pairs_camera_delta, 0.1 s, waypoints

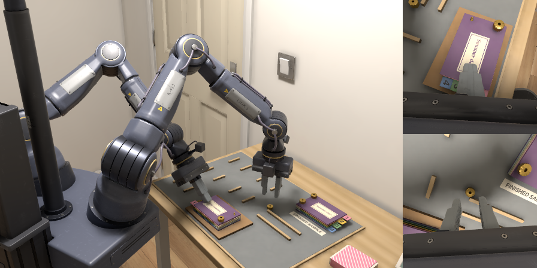R 212 176 1309, 2 90 44, 90 18 -40, 28. L 15 197 1316, 51 86 -5, -64 34 -69, 0. Base. Camera 805, -2 -90 -44

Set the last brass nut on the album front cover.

R: position x=+2 y=+3 z=+2 rotation rx=+0.1 ry=+1.1 rz=+0.2 | L: position x=-2 y=+4 z=+2 rotation rx=+0.2 ry=-0.6 rz=-0.1 grip=+1 | base forward=+0 left=+0 turn_left=+0.0
